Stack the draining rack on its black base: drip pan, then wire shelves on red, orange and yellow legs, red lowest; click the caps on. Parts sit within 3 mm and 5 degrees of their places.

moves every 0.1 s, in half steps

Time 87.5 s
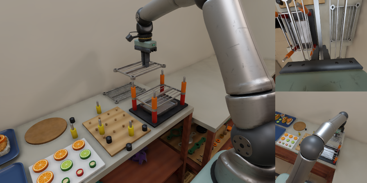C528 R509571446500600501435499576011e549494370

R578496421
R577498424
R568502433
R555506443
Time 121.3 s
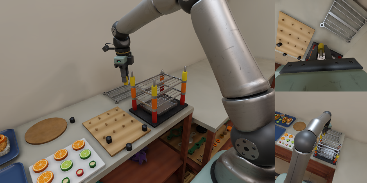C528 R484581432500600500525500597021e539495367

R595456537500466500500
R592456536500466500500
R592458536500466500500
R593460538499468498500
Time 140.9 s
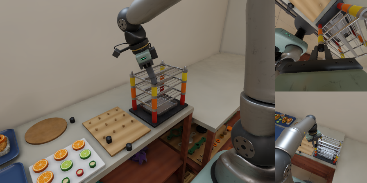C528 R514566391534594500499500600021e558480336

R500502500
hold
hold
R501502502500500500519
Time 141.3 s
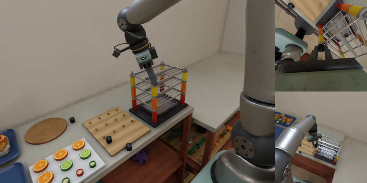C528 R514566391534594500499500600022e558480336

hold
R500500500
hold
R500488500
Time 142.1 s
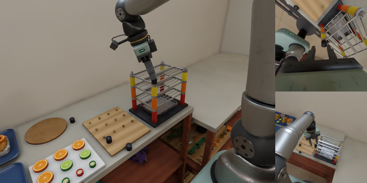C528 R512558387532595500501500600040e560480332

R470498437502520519500
R467514434502524523500
R468522438500526524500
R471526443503526525504
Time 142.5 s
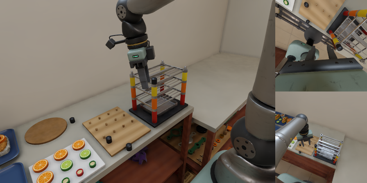C528 R505562373514599497520500598040e564479322

R471528447506526526500
R472530449507526525500
R473534453507526523500e518504449
R473538457508526523500e515504451
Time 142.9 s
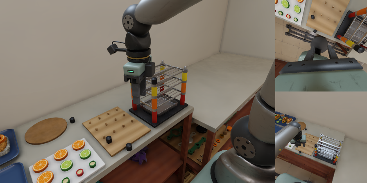C528 R499569362496600502539500592044e569479311

R476542463511526524500e515504457
R478548466511526524500e516506464
R479550470513526523500e511506471
R481554478515526522500e504504476
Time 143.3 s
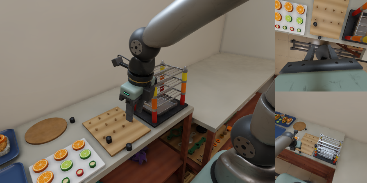C528 R494580355480597514557499582044e572480303

R483556484515526522500e496504482
R486562489516526519500e482504486
R488562493515524517500e466504485
R491542495510516513500e470502488
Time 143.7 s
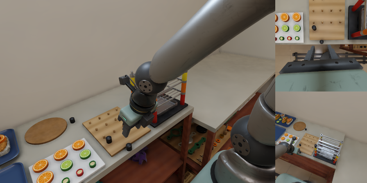C528 R491593353472591530572500570044e568481300

R496516500e487500495
hold
hold
R499500498
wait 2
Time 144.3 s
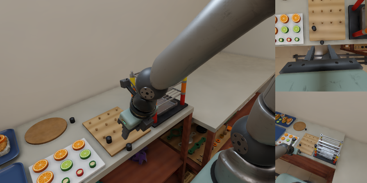C528 R490594352471590531572500569044e566481299

R496510506496500497500
R491520513492502493500
R491522513487502486500
R494520507481502483500e480490611
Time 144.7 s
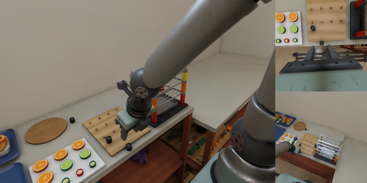C528 R489597354476594526573500568044e561480309

R497516504478502482500
R496514506482502484500e511510678
R496512506484502485500e501520648
R496514506484502485500e488524605
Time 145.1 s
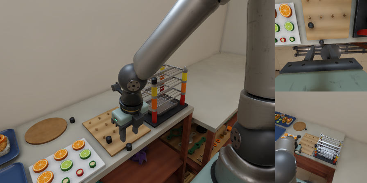C528 R488600356489599512574500567044e561481342

R495518504483504484500e478528590
R497522504483504484500e477532582
R497520504489502490500
R499512503496500495500
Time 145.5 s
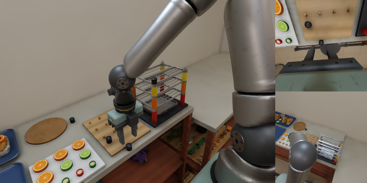C528 R487605357500600501576500565044e556487359

R500506500
hold
hold
hold
hold
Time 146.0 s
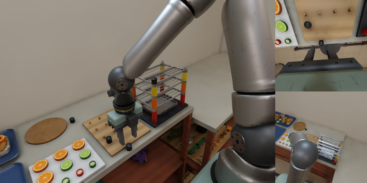C528 R487606357500600500575500566044e556488360

R500518500
R501538502
R501548502
R500546500
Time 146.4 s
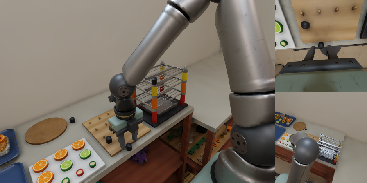C528 R488612357500600500575500566044e551490364

R500532500
R500516500
hold
R500502500
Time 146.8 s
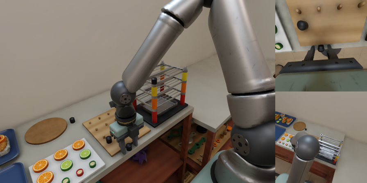C528 R487617357500600500575500566044e548492366

R500500500498500501460
R500500500498500501460
R500500500500500500474
hold
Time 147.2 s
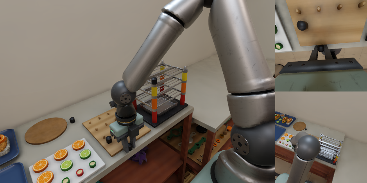C528 R487617357500600500575500566021e549492366

R500498500
R500488500
R500472500
R500450500e533482480
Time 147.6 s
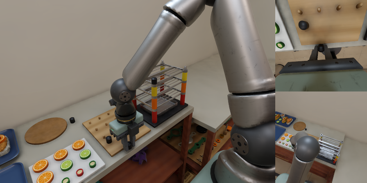C528 R487614357500600500575500566021e550491364

R500430500500498500500e544476471
R500412500500496500500e551472454
R501400502500492500500e554470441
R504396505499488498500e554474441
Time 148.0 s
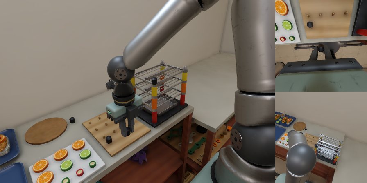C528 R487595357499600500573500568021e562484354

R511398508499484498500e555484461
R520402519499482498500e567500502
R530404530500480500500e575514533
R538412544500480500500
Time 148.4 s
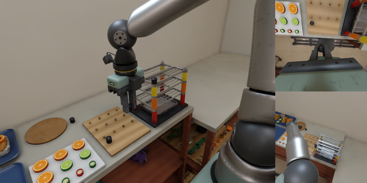C528 R491573361500600500563500577021e576484352

R549422552500480500500
R558436563499480498500
R566450570499480498500
R570464573500480500500
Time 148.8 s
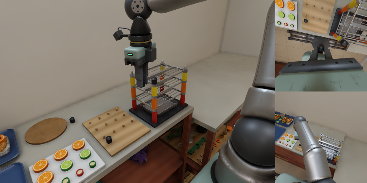C528 R504559374500600500551500586021e593491362

R572474577500480500500
R574480578502480499500
R572482579502480499500
R574484578499480498500
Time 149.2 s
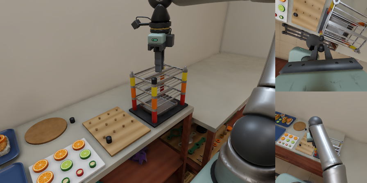C528 R520553391499600500537500593021e608500368

R572486579499480498500
R574486578502480499500
R574486578502482499500
R574492578502486499500
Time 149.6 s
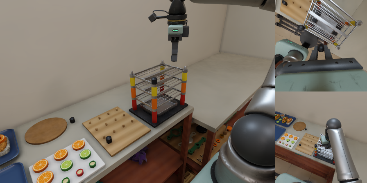C528 R537550408500600500522501597021e617508371

R571498575502488499500
R562508566500492500500e521520503
R550520554500496500500e517518503
R528520531
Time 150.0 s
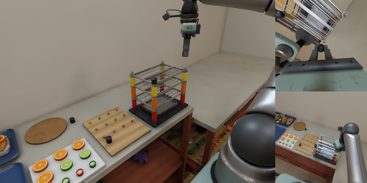C528 R550552422500600499516501599021e623514373

R510514511
R501508502
hold
hold
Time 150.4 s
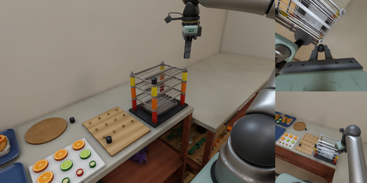C528 R552554424500600500516500599021e624515373

hold
hold
R500518500
R502536499
R503542501
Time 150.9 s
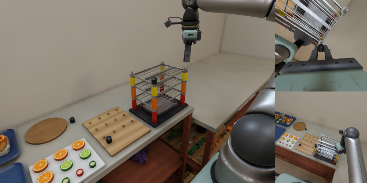C528 R552559424500600500516500599021e625516373

R500540500
R500534500
R500528500e506514508
R500526500
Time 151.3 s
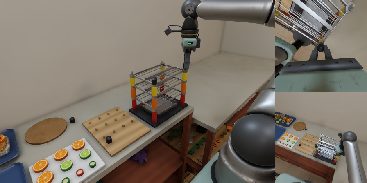C528 R552566424500600500516500599021e627518374

R500524500
R500518500
R500518500
R500520500
R500518500
R500510500
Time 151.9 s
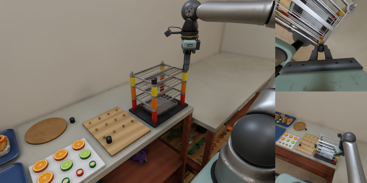C528 R552567424499600501516500599021e627519374

R500502500
hold
R500500500
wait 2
R500500500500500500520
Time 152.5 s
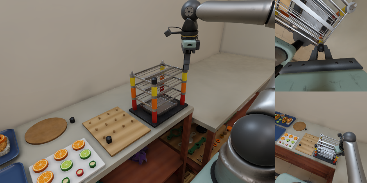C528 R552567424500600500516500599021e627519374

hold
hold
hold
R500490500
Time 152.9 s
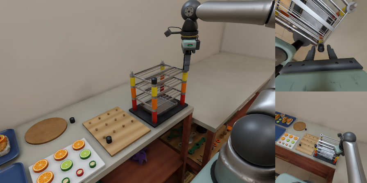C528 R552567424500600500516500599041e627519374

R500474500
R486462489
R463458473e474476501
R440462457499502498500e465472505
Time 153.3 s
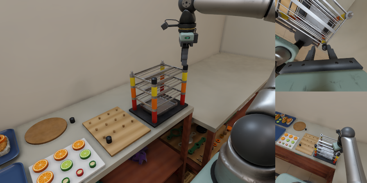C528 R546558420500600500516500599041e624515373

R424476447499504498500e456466505
R415488441500506500500e453466502
R414496439500508500500e448466502
R414500439500510500504e444466502
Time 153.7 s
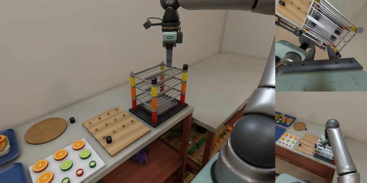C528 R528556407501600500521500598041e613507374

R412504440501510502500
R414506439499508503500
R414506439498508501500
R414504439500510500500
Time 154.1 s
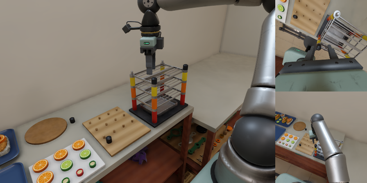C528 R508557393501600500528500596045e598500374

R413504437500510500500e425472496
R414506439499510503500e425478496
R413510442499510503500e422480490
R414516439500510500500e418482490
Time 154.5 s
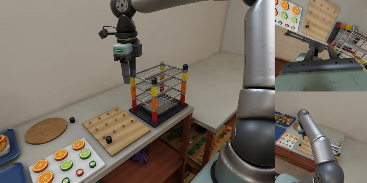C528 R489559380500600500536500593045e581494372

R417526442500510500500e419488492
R423542445500510500500e421496497
R430560451501508502500e426506506
R442576461501508502500e433514512
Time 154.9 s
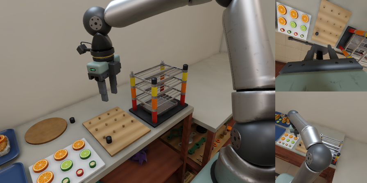C528 R472570368501600500542499591045e563493371

R457588469498510501500e440520517
R470596479498508501500e447524523
R481602487501506502500e455526526
R490598494501504502500e464528526
